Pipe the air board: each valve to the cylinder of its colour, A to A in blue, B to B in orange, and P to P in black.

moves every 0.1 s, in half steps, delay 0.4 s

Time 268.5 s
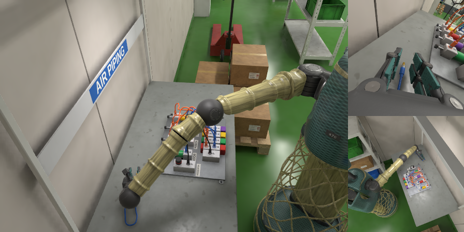C540 R438756451491545589600500510030e529673463

R501508503499502502470
R501506503500500500500
hold
hold
R499504502
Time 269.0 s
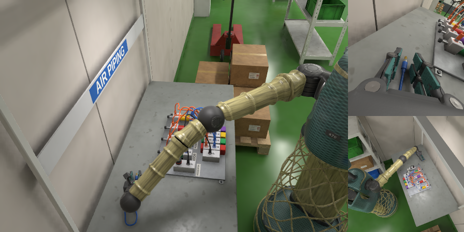C540 R439763451493545589600501508030e530682461

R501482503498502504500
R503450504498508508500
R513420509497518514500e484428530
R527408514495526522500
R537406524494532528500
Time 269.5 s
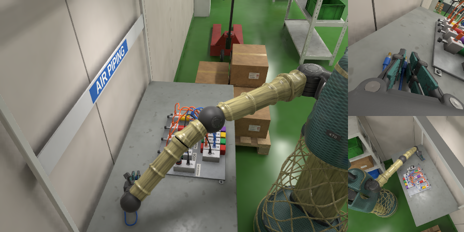C540 R439763451493545589600501508013e530679461

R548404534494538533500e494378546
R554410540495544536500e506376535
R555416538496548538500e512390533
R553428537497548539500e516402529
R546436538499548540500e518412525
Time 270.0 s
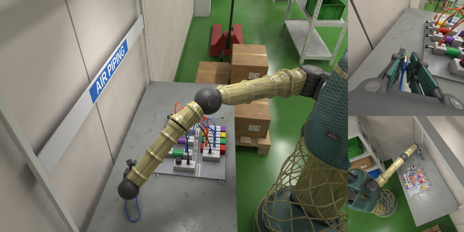C540 R445742456501548587597521487014e526652473

R540444535500550538500
R539450530502550539500
R538456527504548540500
R535458523504548539500
R532462521507550538500e513458532
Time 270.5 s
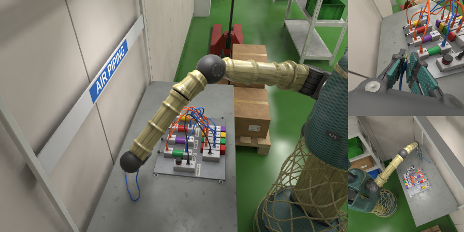C540 R458723465517554582572550452013e530629479

R530466520507550538500
R527470521508548536500
R528472519510548537500
R530474520510550537500e516460525
R528476519511550535500e518460525
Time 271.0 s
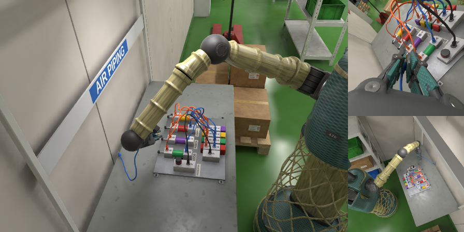C540 R468712473531561573522570432013e534614489

R526480523512550533500e521462520
R527482521514550534500e524460515
R528486524514550534500e526460516
R530488525514550533500e527460514
R532494526514550533500e526462511
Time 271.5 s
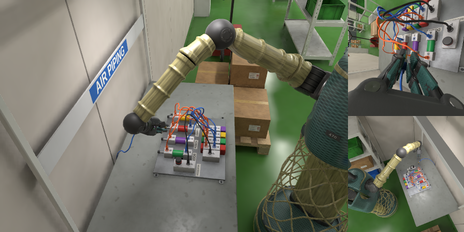C540 R475705479540567562465574442013e539602495

R531502530514550533500
R534514538514550530500
R538526543514550530500
R542548545515550531500e517478507
R544568548515550528500
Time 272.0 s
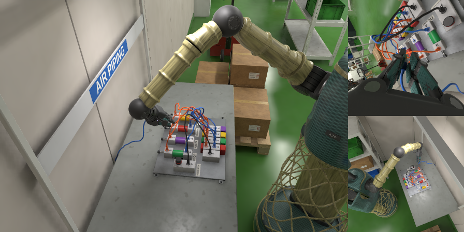C540 R484702487545575549420558484013e548588500

R539582546515550528500
R531588539515550528500e493512483
R525584529515550528500e490518481
R520578522514550530500e489520474
R515570515513546527500e488520471
